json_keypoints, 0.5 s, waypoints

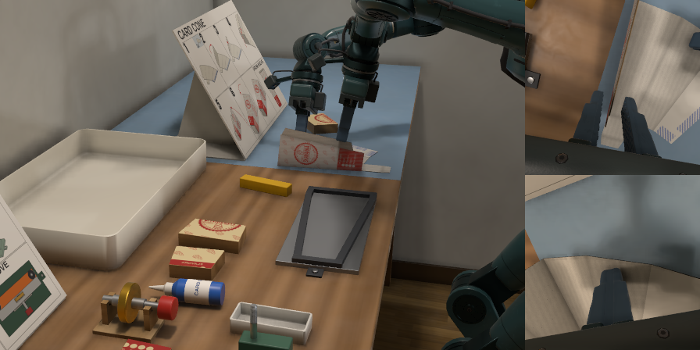R 557 -54 796, -2 42 -91, 5 -91 -42, 0. L 446 39 862, 18 2 -98, 15 -99 1, 22. Base. Camera 196 1377 1317, 27 -89 -37, -95 -30 1
{"right": {"points": [558.6, -104.7, 904.4, 556.0, -45.3, 799.7, 557.1, -63.4, 791.3]}, "left": {"points": [423.5, 36.7, 980.3, 448.8, 18.5, 862.6, 442.5, 60.0, 862.3]}, "base": [0.0, 0.0, 0.000]}

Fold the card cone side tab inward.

{"right": {"points": [557.9, -103.6, 900.9, 554.1, -44.7, 795.9, 555.1, -62.9, 787.6]}, "left": {"points": [424.2, 35.5, 964.3, 448.2, 27.4, 846.6, 445.0, 47.1, 846.3]}, "base": [-0.2, -0.2, 0.000]}
